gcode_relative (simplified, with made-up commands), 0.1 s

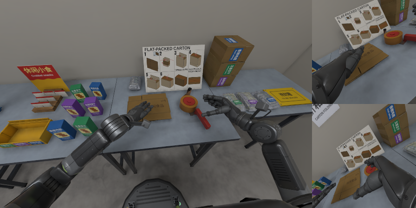R 413 -275 973, 41 85 -34, 90 -43 0, 96, tips 15 -12 123, 21 106 124, 4 106 125, -13 107 122, -28 104 102. L 419 5 875, 11 -34 -93, -96 19 -18, 28, tips 55 -104 74, 27 -141 101, 5 -153 102, -17 -142 101, -39 -120 89. Base. Head -6 46. Camera 92 -10 1373, 66 -7 -75, -11 -99 0

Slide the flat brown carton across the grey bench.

T1 G91 G1 X15.2 Y23.7 Z-5.8 A-1.7 B1.5 C4.5 S96.0
T2 G91 G1 X-16.7 Y-14.1 Z-18.9 A2.9 B-2.7 C-1.2 S28.4
